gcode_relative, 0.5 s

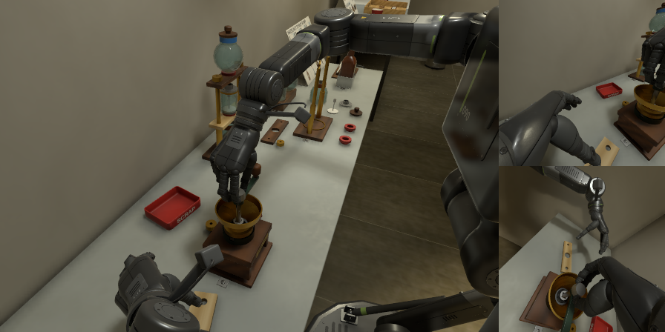R 457 49 209, 0 -1 -100, 29 96 -1, 20, tips 14 29 124, 24 64 125, 6 64 125, -10 40 61, -21 40 55. L 518 253 162, -5 -56 -83, -92 34 -17, 96, tips 15 12 123, 21 -106 124, 4 -106 125, -13 -107 122, -28 -104 102. Base. Camera 311 547 650, 20 -79 -58, -96 -26 2

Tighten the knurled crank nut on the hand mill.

T1 G91 G1 X-0.6 Y0.0 Z-1.2 A-0.1 B0.0 C-40.4 S5.0
T1 M100 (ring) 0.1 1.1 -2.6
T1 M100 (little) -1.0 0.6 -2.5
